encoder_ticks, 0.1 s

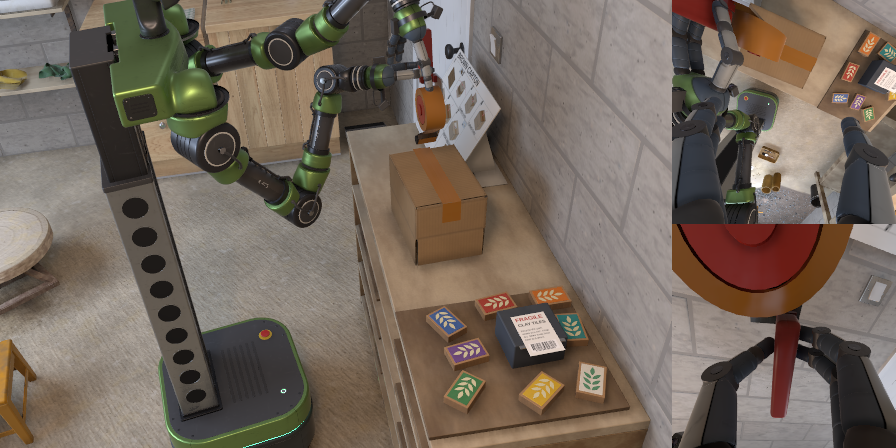R joints -24 31 128 -74 -72 -85, 648 -153 461, 99 -10 -3, 9 94 -32, 17, tips 0 -16 145, 12 19 146, -12 15 146. L joints -44 100 35 19 -102 151, 557 -277 532, 5 7 -100, 15 -99 -6, 126, tips 0 75 146, 12 -74 147, -12 -74 147. Torso joints 541. Base. Camera 25 -1567 1193, 19 77 -61, 95 -30 -8
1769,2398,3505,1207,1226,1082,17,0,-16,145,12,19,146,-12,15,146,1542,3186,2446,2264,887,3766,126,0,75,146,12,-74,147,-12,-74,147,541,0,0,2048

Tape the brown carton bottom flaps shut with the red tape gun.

1907,2388,3579,1368,1171,1086,1,0,1,138,12,-4,136,-12,1,141,1537,3195,2443,2255,884,3770,126,0,74,146,12,-73,147,-12,-73,147,541,0,0,2048
